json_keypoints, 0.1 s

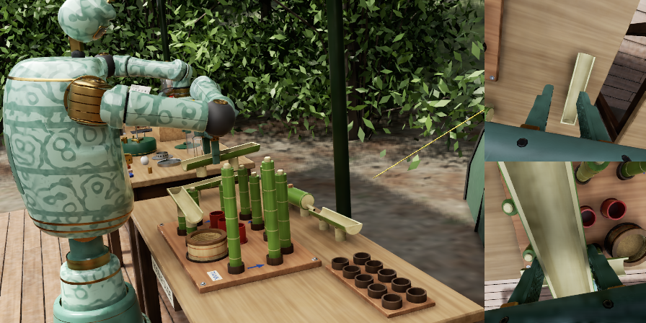R 406 8 251, 0 1 -100, 14 -99 -1, 53. L 420 382 285, 0 0 -100, -5 100 0, 32. Base. Camera -51 -1723 660, 30 93 -23, 94 -32 -8
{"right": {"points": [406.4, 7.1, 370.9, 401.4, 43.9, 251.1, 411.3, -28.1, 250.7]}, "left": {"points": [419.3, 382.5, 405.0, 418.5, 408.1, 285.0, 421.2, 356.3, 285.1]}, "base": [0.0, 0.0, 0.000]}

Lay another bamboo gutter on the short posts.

{"right": {"points": [404.5, 22.7, 368.0, 400.2, 54.7, 248.2, 408.7, -7.6, 247.8]}, "left": {"points": [419.2, 382.6, 405.0, 418.4, 408.1, 284.9, 421.1, 356.3, 285.1]}, "base": [-0.1, -0.1, 0.000]}
